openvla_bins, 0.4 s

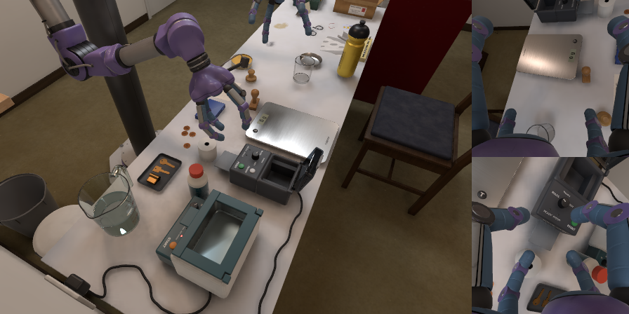R -12 -94 831, 43 78 44, -61 62 -50, 87, tips 0 -53 179, 53 0 179, 0 53 179, -53 0 179. L 152 -441 953, 2 100 -3, -92 0 -40, 195, tips 0 110 179, 110 0 179, 0 -110 179, -110 0 179. Camera 1473, 1 -64 -77

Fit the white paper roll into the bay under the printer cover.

89 125 167 142 119 150 113 128 128 128 128 128 128 128 128 128 128 128 128 128 128 128 128 128 128 255 128 128 128 128 128 128 128 128 128 128 128 128
